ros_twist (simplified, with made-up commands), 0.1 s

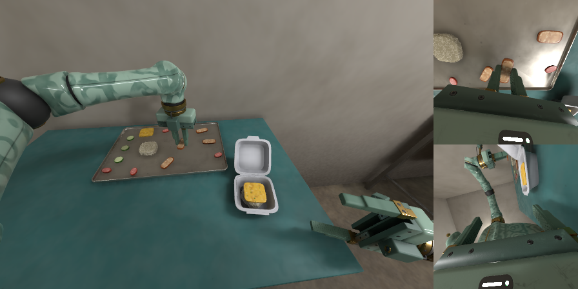R 418 -158 101, -3 100 1, 0 1 -100, 110. L 570 260 68, 0 0 -100, 19 -98 0, 21. Base. Head 17 41. Camera 232 25 400, 72 22 -66, 30 -96 0

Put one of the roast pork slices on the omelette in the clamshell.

right_twist: {linear: {x: 0.000, y: 0.000, z: 0.000}, angular: {x: 0.00, y: 0.00, z: 0.00}}
right_gripper: {position: 0.110}
left_twist: {linear: {x: -0.076, y: -0.140, z: 0.015}, angular: {x: 0.00, y: 0.00, z: 0.00}}
left_gripper: {position: 0.019}
cmd_vel: {linear: {x: 0.000, y: 0.000}, angular: {z: 0.00}}
head: {pan: 0.00, tilt: 0.00}
